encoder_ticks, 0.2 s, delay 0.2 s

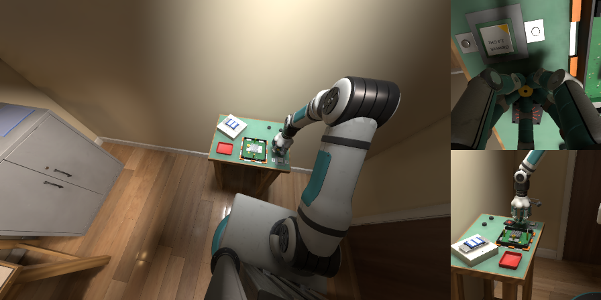R joints -5 41 108 0 31 -30, 562 46 32, 0 0 -100, 82 57 0, 12, tips 0 -15 146, 14 -5 146, 8 11 146, -8 11 147, -14 -5 147. Torso joints 704. Camera 7 208 834, 48 16 -86, 31 -95 0
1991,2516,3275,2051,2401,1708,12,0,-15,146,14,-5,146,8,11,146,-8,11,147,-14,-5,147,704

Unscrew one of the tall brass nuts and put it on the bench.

1990,2525,3273,2051,2393,1709,0,0,-7,142,2,-2,139,1,0,139,-2,1,140,-1,1,140,704
